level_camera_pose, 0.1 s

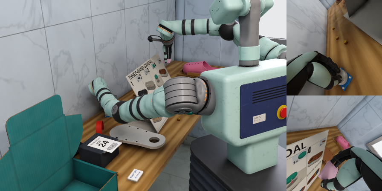R 116 426 1450, 0 100 0, 30 0 95, 41, tips 13 11 105, 20 64 105, 6 64 105. L -199 670 1349, 0 100 1, -12 1 -99, 5, tips 13 -32 103, 19 -48 104, 5 -51 104. Base. Camera 695, -1 40 92, 100 2 0
R529607612500600500530500595041t500500500i500500500m500500500 L450667587500600501488501401005t500500500i500500500m500500500 B500500500

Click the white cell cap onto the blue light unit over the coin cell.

R529607613500600500530500595027t500511499i499496500m500494499 L450671587500600500488500401017t499508502i501494502m500498501
